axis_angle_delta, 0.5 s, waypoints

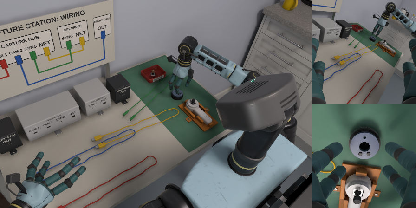R 553 -300 71, 0 1 -100, 17 -99 -1, 54, tips 19 -35 131, 19 35 131, -19 35 131, -19 -35 131. L 373 333 246, 51 -86 -7, -78 -49 39, 112, tips 19 66 131, 19 -66 131, -19 -66 131, -19 66 131. Base. Camera -46 394 897, 50 -47 -73, -61 -79 8

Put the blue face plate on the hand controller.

right position: 0.2 -0.1 -0.6; rotation: -0.73 0.06 -0.68 0.7; gripper: 5.4; thumb: 0.0 0.1 0.0; index: 0.0 -0.1 0.0; middle: 0.0 -0.1 0.0; ring: 0.0 0.1 0.0
left position: 0.0 0.0 0.0; rotation: -0.09 -0.82 -0.57 0.1
base: 0.0 0.0 0.0
